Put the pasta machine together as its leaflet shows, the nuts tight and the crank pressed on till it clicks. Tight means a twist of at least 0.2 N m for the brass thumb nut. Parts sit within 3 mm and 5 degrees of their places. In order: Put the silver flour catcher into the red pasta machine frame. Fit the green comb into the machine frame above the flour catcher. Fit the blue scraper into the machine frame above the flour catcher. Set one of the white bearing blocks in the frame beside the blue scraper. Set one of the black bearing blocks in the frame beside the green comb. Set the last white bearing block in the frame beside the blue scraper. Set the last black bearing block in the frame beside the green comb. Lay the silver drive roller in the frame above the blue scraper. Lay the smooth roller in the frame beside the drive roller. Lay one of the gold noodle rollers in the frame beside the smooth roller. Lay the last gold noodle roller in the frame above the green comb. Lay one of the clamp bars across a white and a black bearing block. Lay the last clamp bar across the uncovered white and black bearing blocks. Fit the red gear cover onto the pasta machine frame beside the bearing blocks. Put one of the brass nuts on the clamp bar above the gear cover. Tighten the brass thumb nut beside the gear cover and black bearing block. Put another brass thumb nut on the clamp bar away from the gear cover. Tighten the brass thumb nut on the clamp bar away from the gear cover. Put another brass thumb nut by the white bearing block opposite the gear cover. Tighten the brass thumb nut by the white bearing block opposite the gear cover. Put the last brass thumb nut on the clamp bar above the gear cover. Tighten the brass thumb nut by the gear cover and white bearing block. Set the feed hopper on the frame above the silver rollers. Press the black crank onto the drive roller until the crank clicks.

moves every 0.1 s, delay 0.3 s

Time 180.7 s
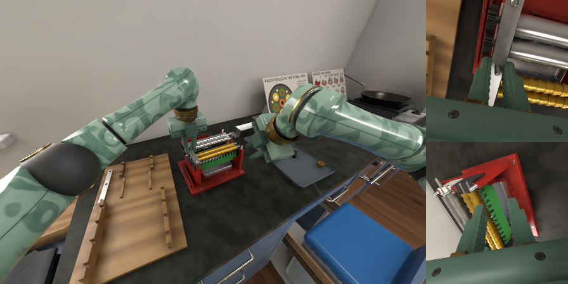C534 R531570338477583551525556421027e612548301 L481578350499600501589500546015e441543293 E488534

E529500
E547500
E548500
hold
hold
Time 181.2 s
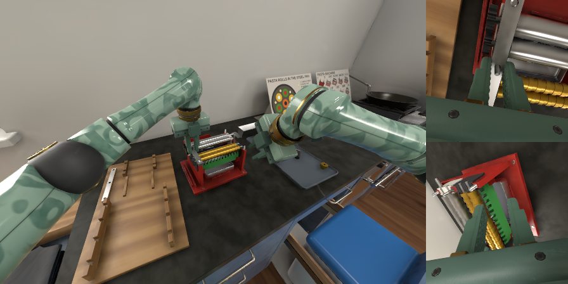C534 R538570336480583553520556420027e616548294 L488578351499600501592500540015e445543297 E491534

hold
hold
hold
hold
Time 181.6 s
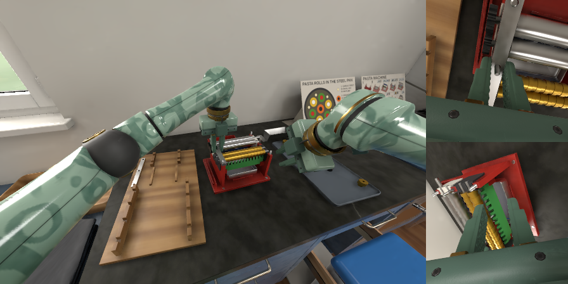C534 R552570330487583555509556418027e624548277 L506578352500600501596500527015e455543304 E499534

hold
L500500500
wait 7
L500499499500500500514
L500499499500500500511
hold
hold
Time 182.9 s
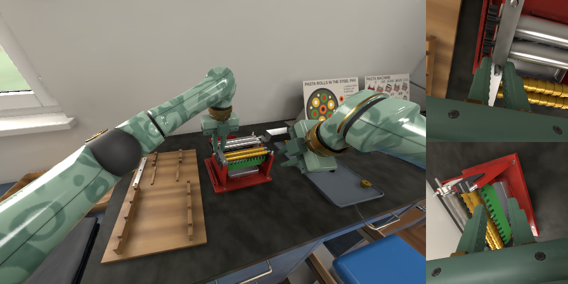C535 R552570330488583555509556418027e624548277 L506578352500600501596500527027e455543304 E499534

hold
L500493500
L499484499500500500506
L492475499
L482473499
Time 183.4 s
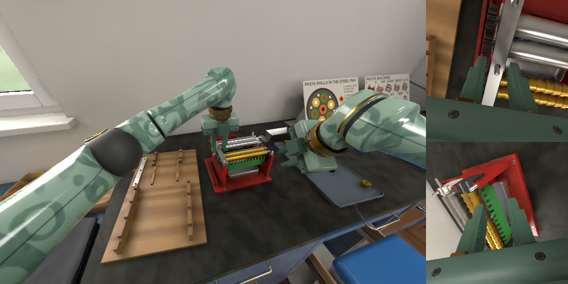C534 R552570330488583555509556418027e624548277 L506578352500600501596500527026e455543304 E499534

L468485500500501500500
L455502500499502501500
L449515500499503501500e449509501
L449520499
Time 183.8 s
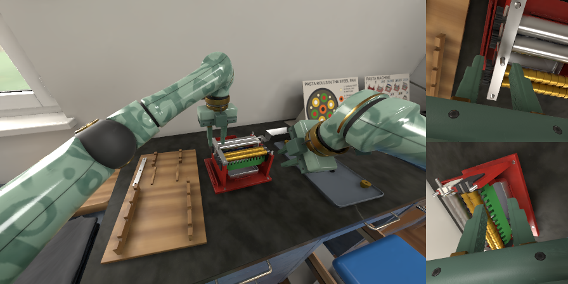C534 R552570330487583555509556418027e624548277 L501568352500600501596500527032e449537305 E499534

L450521499499502500500
L451521499499502500500
L451522499499502500500
L451522499499502500500
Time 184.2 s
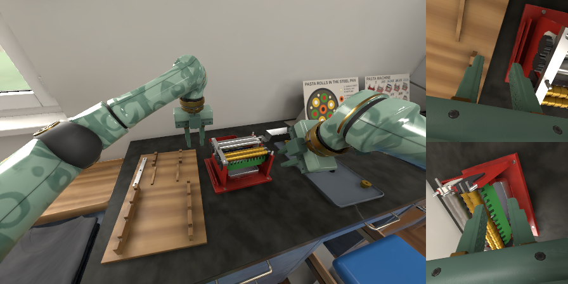C534 R552570330487583555509556418027e624548277 L481574351499600501597501524032e428543304 E499534

L451521500499502500500
L451521499499503500500
L451521499e472522484
L452521499500502501500
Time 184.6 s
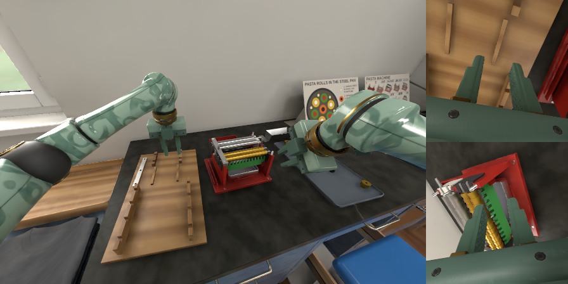C535 R552570330487583555509556418027e624548277 L460583351500600500598500520032e412551300 E499534

L458519500500502501500
L464516500
L474513499500501500500
L482509499
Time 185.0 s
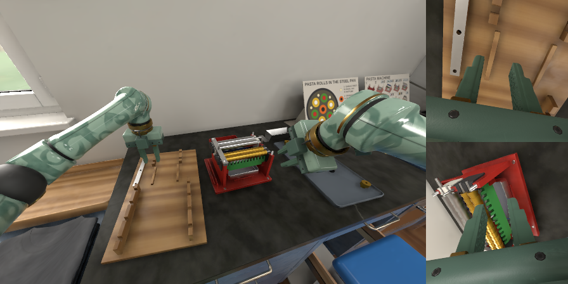C534 R553570330488583555509556418027e624548277 L440592351499600500599501517032e402560293 E499534

L491505500
hold
hold
hold
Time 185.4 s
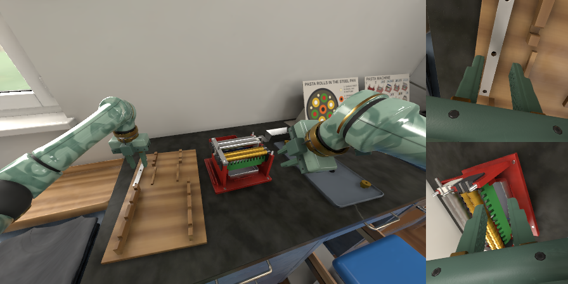C534 R553570330488583555509556418027e624548277 L429597351500600500599501515032e398563290 E499534

L500499499
hold
hold
hold
L500507500
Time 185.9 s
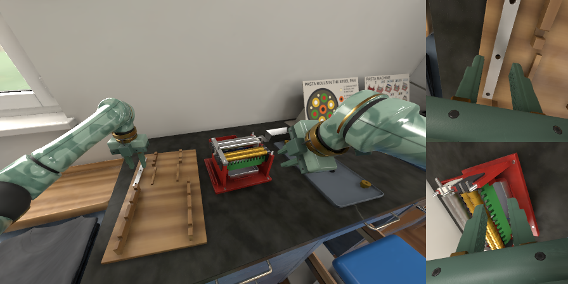C534 R552570330488583555509556418027e624548277 L429598351499600500599501516032e398563290 E499534

L500514500500501500500
L500516500
L500512500
L500507500
hold
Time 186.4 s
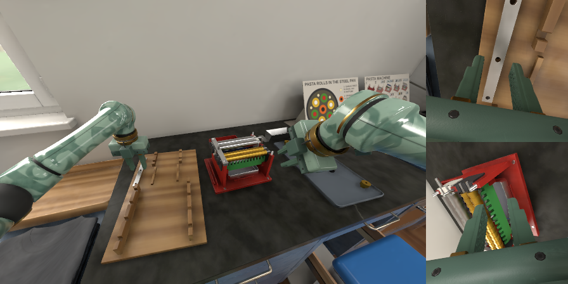C534 R552570330488583555509556418027e624548277 L429602351499600499599501515032e399566289 E499534

hold
L500499500500500499468
hold
L500500499500500500500
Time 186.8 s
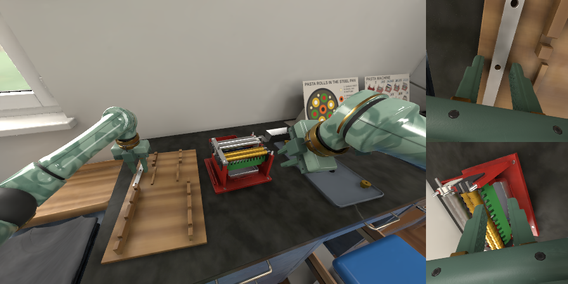C534 R552570330488583555509556418027e624548277 L429604351499600499599501515032e399567289 E499534

L500500499
hold
hold
L500490500
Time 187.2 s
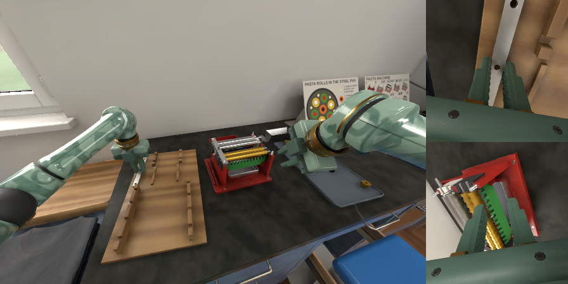C534 R552570330488583555509556418027e624548277 L429604351500600500599500515015e399567289 E499534

L500479500
L500466500
L500456499
L500449499
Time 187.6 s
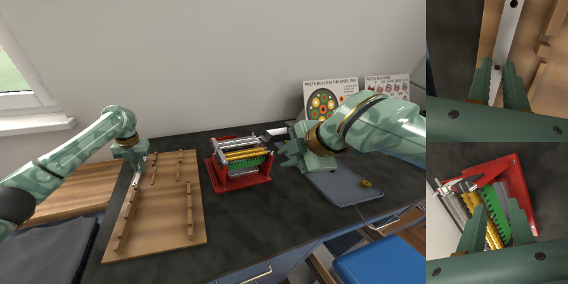C535 R552570330488583555509556418027e624548277 L429599351500600500599500515015e398564289 E499534

L500447499e497454504
L500450500e499453502
L500457499500500500500e501458501
L500468499e502470500
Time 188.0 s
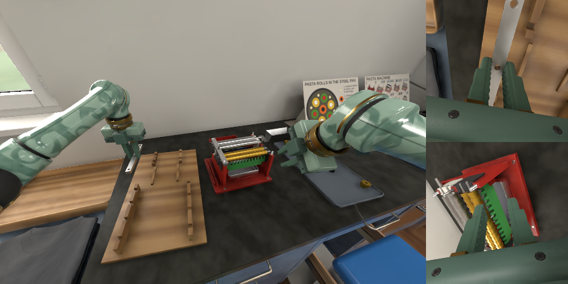C535 R552570330488583555509556418027e624548277 L429580351500600500599500515015e397549292 E499534

L499479500e501481498
L500490500e501491499
L500496499e500497499
Le500500500
